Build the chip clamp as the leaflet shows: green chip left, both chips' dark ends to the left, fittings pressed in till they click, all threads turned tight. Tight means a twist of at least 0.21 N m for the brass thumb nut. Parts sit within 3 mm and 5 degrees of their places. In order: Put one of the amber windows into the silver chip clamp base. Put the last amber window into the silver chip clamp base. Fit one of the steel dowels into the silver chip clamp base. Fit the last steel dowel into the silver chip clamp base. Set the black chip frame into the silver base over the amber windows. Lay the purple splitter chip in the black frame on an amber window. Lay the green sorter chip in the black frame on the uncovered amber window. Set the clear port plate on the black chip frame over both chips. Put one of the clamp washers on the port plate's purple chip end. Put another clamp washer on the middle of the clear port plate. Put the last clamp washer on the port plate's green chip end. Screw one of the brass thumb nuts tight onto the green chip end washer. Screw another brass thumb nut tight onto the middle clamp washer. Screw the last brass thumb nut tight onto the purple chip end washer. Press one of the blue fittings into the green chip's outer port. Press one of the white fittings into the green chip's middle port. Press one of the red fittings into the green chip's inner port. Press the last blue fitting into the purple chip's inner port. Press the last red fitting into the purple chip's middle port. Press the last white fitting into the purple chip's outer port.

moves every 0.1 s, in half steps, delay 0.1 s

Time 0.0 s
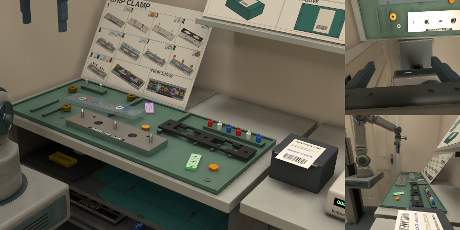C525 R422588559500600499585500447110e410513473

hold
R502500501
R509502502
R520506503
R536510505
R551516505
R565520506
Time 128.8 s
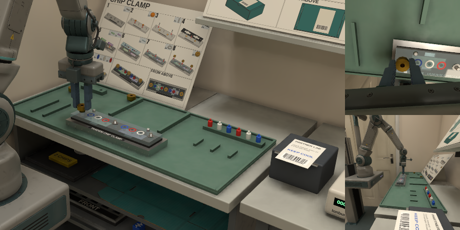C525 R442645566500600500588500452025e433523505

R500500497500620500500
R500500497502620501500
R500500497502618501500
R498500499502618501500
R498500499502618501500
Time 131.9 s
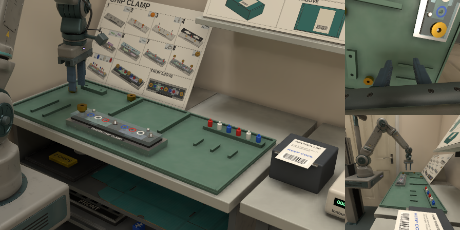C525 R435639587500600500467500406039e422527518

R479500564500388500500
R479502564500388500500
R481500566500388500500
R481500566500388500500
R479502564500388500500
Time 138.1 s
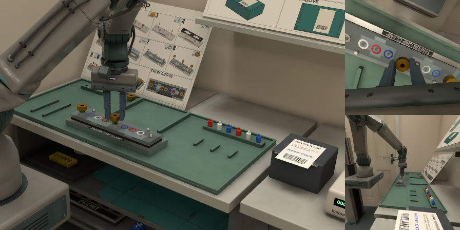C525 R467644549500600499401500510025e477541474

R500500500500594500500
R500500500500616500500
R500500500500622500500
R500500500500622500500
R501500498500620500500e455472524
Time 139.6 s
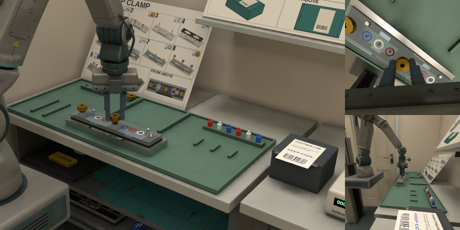C525 R466644549500600501600500502025e445522491

R498500499499620502500
R498500499499622502500
R500500500500622500500
R500500500500620500500
R500500500502620501500e486498509
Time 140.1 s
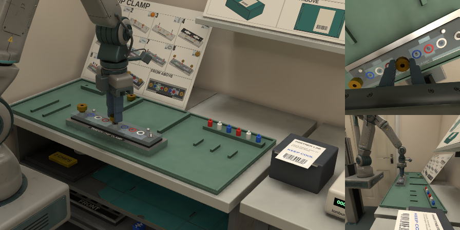C525 R466644549500600500546500411025e438521495

R500500500502622501500
R500500500502622501500
R500500500501622498500
R500500500500620500500
R500500500502620501500
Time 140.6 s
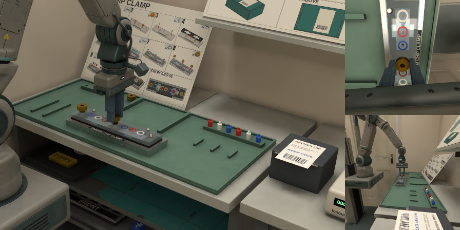C525 R466644549500600500441500419025e434521499

R500500500501622498500
R501500498501622498500
R501500498500622500500e488500509
R501500498500612500500
R501500498501572498500
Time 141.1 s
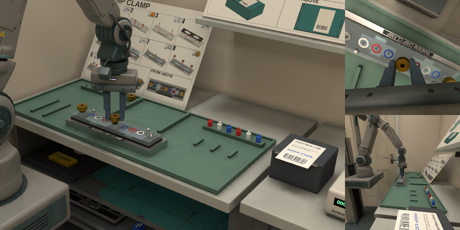C525 R466644550500600500401500517025e429521503

hold
R500500500500504500500
hold
hold
R500500500500500500512
hold
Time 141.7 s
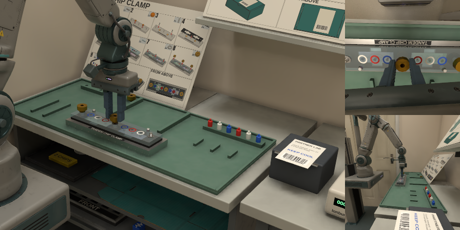C525 R466644550500600500412500547025e428521503

hold
hold
R498500499500492500500
R500500500500452500500
R501500498500410500500
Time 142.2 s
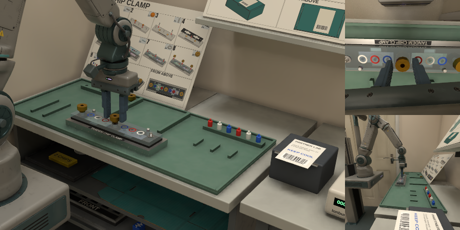C525 R466644550500600500412500547037e428521503

R501498498500388500500
R500498500500384500500
R500500500498384499500
R502500501498382499500
R500500500499382502500
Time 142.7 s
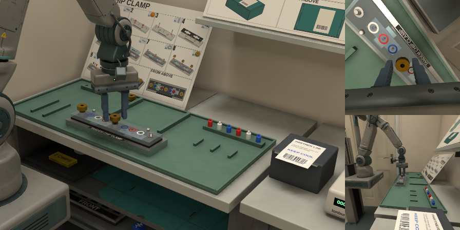C525 R466644549501600500411501454037e432521500

R500500500499384502500
R500500500500384500500e524500485
R500500500500382500500
R500500500500384500500
R500500500500384500500
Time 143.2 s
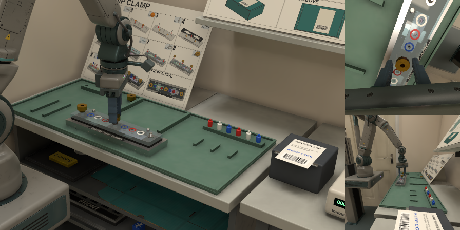C525 R466644549500600500499500400037e437521497

R500500500500384500500
R500500500500384500500
R500500500498382499500
R500498500498382499500e526506482
R502498501500384500500
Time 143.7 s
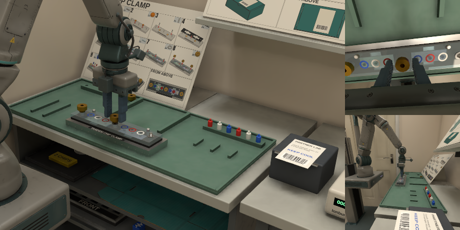C525 R466644549500600500587500451037e442521493

R502500501500384500500
R500500500500384500500
R498500499500384500500
R500500500500384500500
R500500500500382500500e540516477
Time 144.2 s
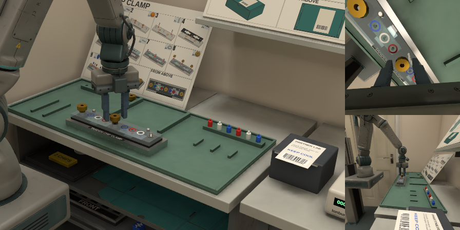C525 R467644550500600500590500543037e449524489

R499500502500382500500
R500500500500384500500
R500500500500384500500
R500500500500384500500
R500500500500384500500e550532473
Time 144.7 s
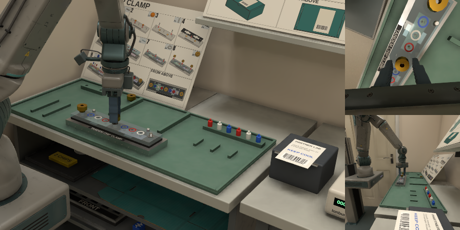C525 R467644549500600500505500600037e460528483

R499500502500384500500
R500500500502384501500
R500500500502390501500
R500500500500430500500
R500502500500474500500
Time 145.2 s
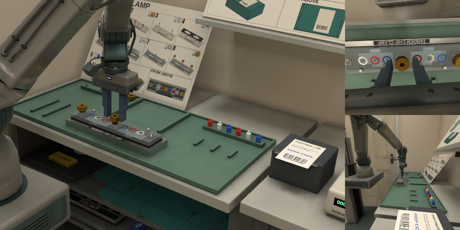C525 R467643549500600500410500544037e473537476

R499500502
hold
R500500500500502500463
hold
hold
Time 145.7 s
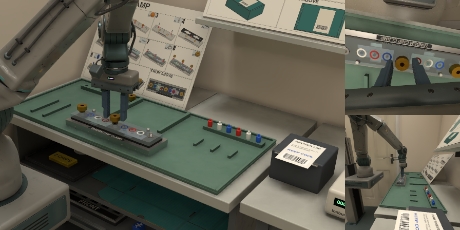C525 R467644550500600500406500534026e474539475

hold
R498500499500508500500
R498500499500550500500
R498500499500594500500
R500500500500618500500
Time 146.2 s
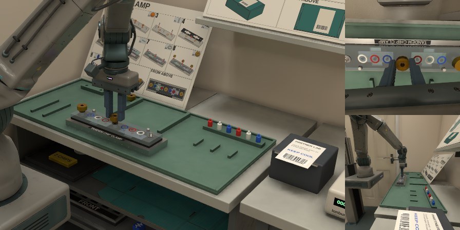C525 R467644549500600500417500556025e472537476

R499500502500622500500
R499500502500622500500
R499500502500622500500
R499500502500624500500e459478525
R499500502500624500500
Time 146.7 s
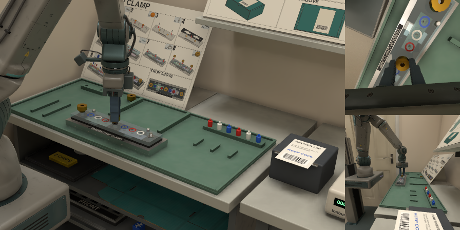C525 R467644549500600500513500599025e458528483

R499500502500622500500
R499500502500622500500
R499500502500622500500
R499500502502622501500
R499500502502622501500
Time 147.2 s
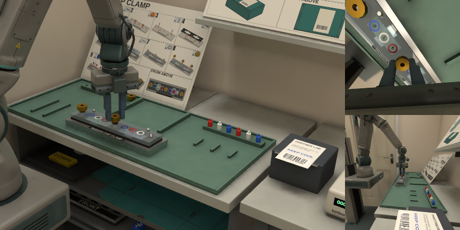C525 R466644549500600500595500531025e448523489

R500500503500622500500
R500500503500622500500e479496514
R500500503502624501500
R500500503502624501500
R502500501500622500500
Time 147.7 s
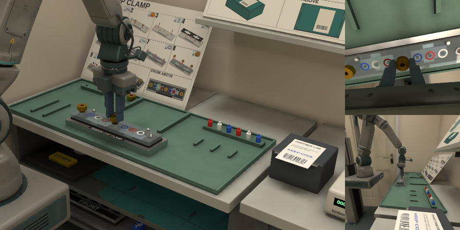C525 R466644549500600500569500427025e441522494

R502500501500622500500
R502500501501622498500
R502500501501622498500
R500500500503622500500
R500500500503622500500
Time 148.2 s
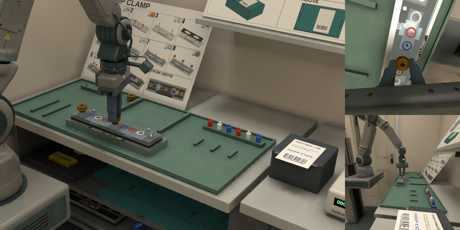C525 R466644550500600500465500406025e435521498

R501500498500622500500e487498508
R501500498500622500500
R500500497500622500500
R500500497500622500500
R500500497500614500500
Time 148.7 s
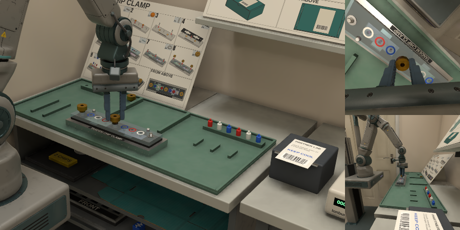C525 R466644550500600500400500491025e431521501

R500500497500574500500
hold
R497500498500504500500
hold
hold
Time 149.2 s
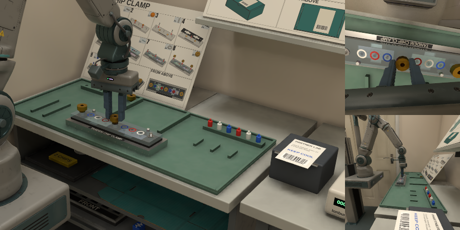C525 R466644550500600500406500534025e428521503

R498500496500498500512
hold
hold
R500500500
R500500500500492500500
R500500500500452500500
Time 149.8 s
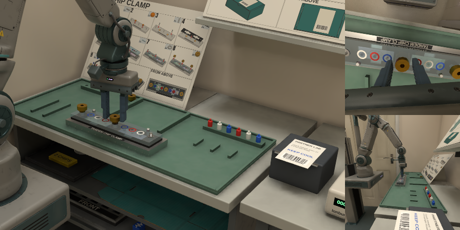C525 R466644549500600500406500534037e428521503

R500500500500410500500
R502500501500388500500
R502500501500384500500
R500500500498384499500e522500484
R500500500498384499500
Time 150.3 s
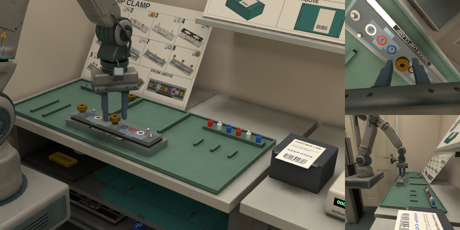C525 R466644549500600500405500470037e431521501

R500500500500384500500
R500500500500384500500
R500500500500384500500
R500500500500384500500
R500500500500384500500
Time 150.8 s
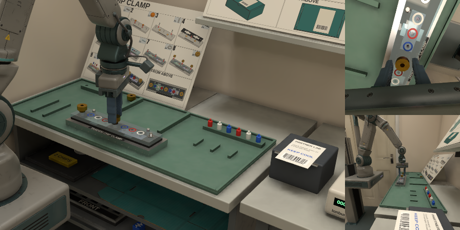C525 R466644549500600500480500402037e436521497

R500500500497384500500
R500500500498382499500
R500500500500384500500
R501500498500384500500e529504482
R500500500500384500500
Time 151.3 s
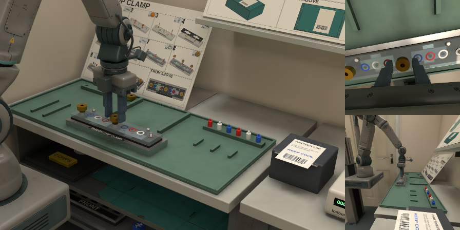C525 R466644550500600500577500436037e441522494

R500500500500384500500
R500500500500384500500
R500500500500384500500
R500500500500384500500
R500500500500384500500e537514478
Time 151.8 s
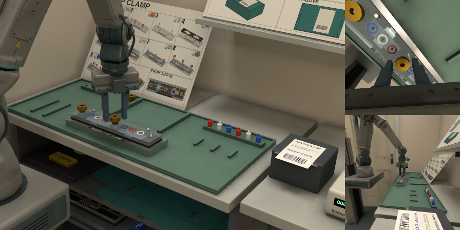C525 R466644549500600500593500536037e449523489

R500500500500384500500
R500500500500384500500
R500500500500384500500
R500500500500384500500e548526473
R500500500500384500500
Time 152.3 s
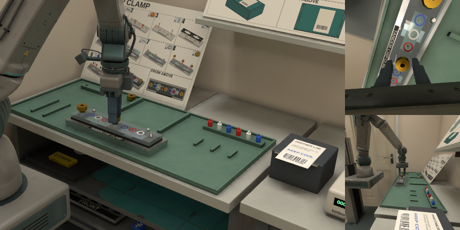C525 R467644549500600500503500600037e459528483

R500500500500384500500
R499500502502384501500
R500502500502384501500
R500502500501390498500
R499500502501430498500
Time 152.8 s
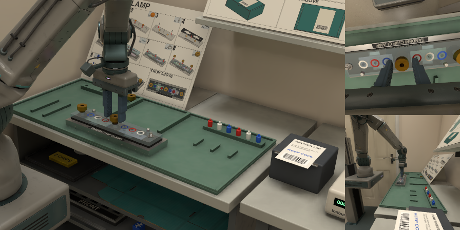C525 R467644549500600500420500560037e472536476

R500500500500474500500
R500500500
R500500500
R500500500500502500463
hold
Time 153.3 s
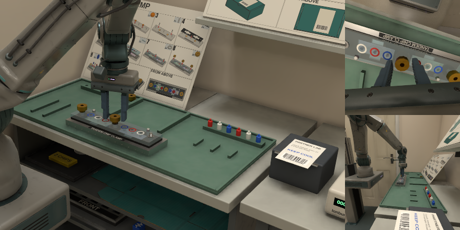C525 R467644549500600500402500522037e475539475

hold
hold
R498500499500508500500
R498500499500550500500
R500500500500594500500
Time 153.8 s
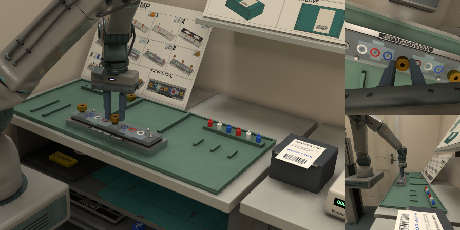C525 R467644549500600500403500525026e475539475

R500500500500618500500
R500500500500622500500e454466525
R500500500500622500500
R500500500500622500500
R500500500500624500500
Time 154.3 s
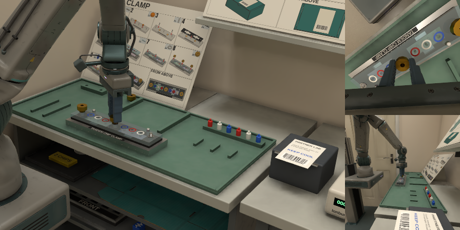C525 R467644549500600500468500595025e463530481

R500500500500624500500
R500500500500622500500
R500500500500622500500
R500500500500622500500
R500500500500622500500e472492517
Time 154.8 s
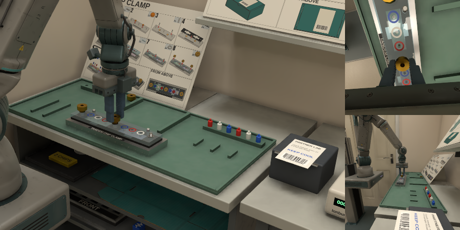C525 R467644549500600500572500570025e451524488

R500500500500622500500
R500500500500622500500
R500500500500622500500
R502500501502622501500
R502500501502622501500
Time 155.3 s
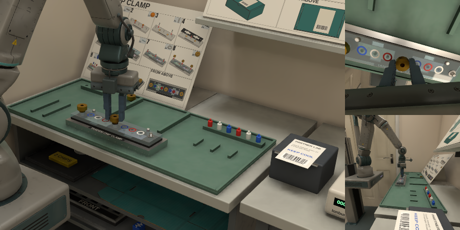C525 R466644549500600500597500476025e443522493

R502500501500622500500
R502500501500622500500
R502500501500622500500
R500500500500622500500e484498508
R500500500501622498500
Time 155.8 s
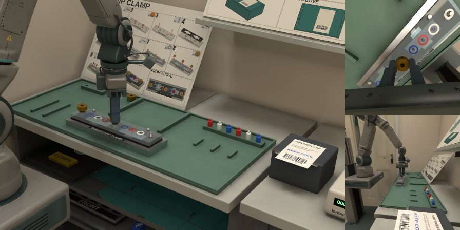C525 R466644549500600500510500401025e437521497

R501500498501624498500
R501500498503622500500
R501500498503622500500
R501500498500622500500
R501500498500622500500
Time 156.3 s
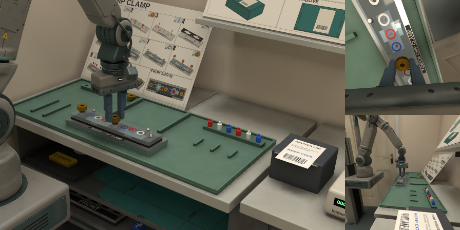C525 R466645550500600500415500448025e432521500

R501500498500614500500
R501500498500574500500
hold
hold
hold
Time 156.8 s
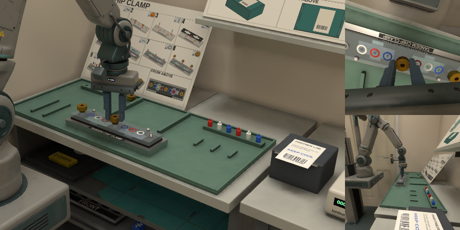C525 R466645550500600500403500522025e429521503

R501500498500500500512
hold
hold
hold
R497500500500474500500
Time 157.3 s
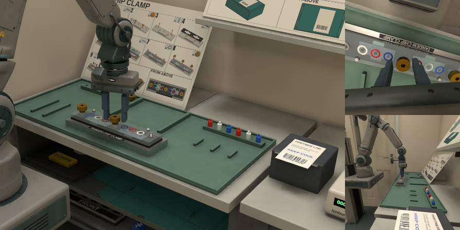C525 R466645549500600500403500523037e429521503

R499500502500428500500
R500500500500394500500e521498486
R501500498500384500500
R500498500500384500500
R499498502500384500500
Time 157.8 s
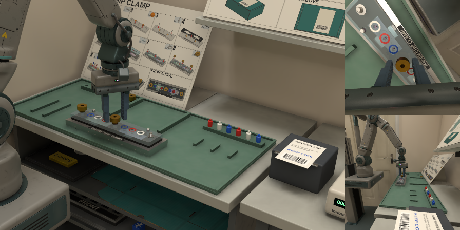C525 R466645549500600500414500449037e432521501

R500500500500384500500
R501500498500384500500
R500500500498384499500
R500500500498384499500e524502485
R500500500500382500500
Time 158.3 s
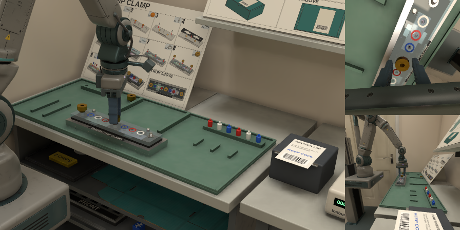C525 R466644549500600500503500400037e436521498

R501500498500384500500
R500500500500384500500
R499500502500384500500
R500500500500384500500
R500500500500384500500
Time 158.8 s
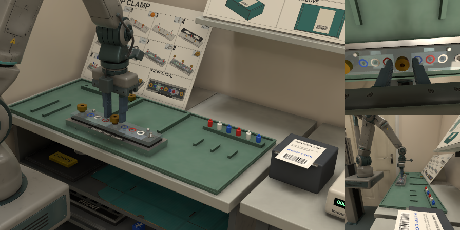C525 R466644549500600500589500455037e442522494

R500500500498384499500
R500500500498382499500e534510481
R500500500500382500500
R501502498500384500500
R500500500500384500500
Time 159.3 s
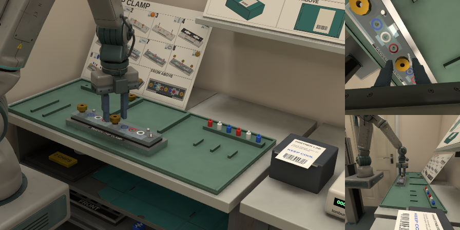C525 R467644549500600500582500557037e450524489

R499500502500384500500
R500500500500384500500
R500500500500384500500
R500500500500384500500
R500500500500384500500e552532471
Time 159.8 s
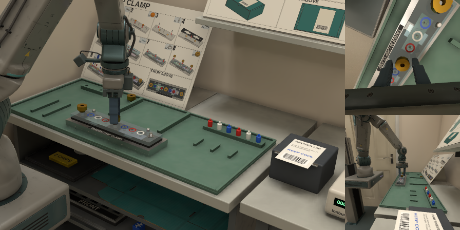C525 R467644549500600500490500599037e459528483

R500502500500384500500
R500500500500384500500
R499500502500384500500
R500500500502384501500
R500500500502408501500
